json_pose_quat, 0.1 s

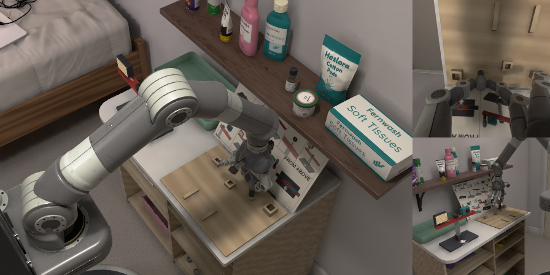R 636 -60 97, 0 0 -100, -5 100 0, 19, tips 0 -23 175, 30 114 166, 0 19 177, -30 117 163. Camera 8 -733 1371, 36 54 -76, 83 -56 0
{"arm": {"position": [0.636, -0.060, 0.097], "rotation": [0.000, 0.026, -1.000, 0.000], "gripper": 0.019, "thumb": [0.000, -0.023, 0.175], "index": [0.030, 0.114, 0.166], "middle": [0.000, 0.019, 0.177], "ring": [-0.030, 0.117, 0.163]}}

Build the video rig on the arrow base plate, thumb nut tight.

{"arm": {"gripper": 0.004, "thumb": [0.000, 0.006, 0.162], "index": [0.030, 0.110, 0.168], "middle": [0.000, -0.024, 0.152], "ring": [-0.030, 0.109, 0.169]}}
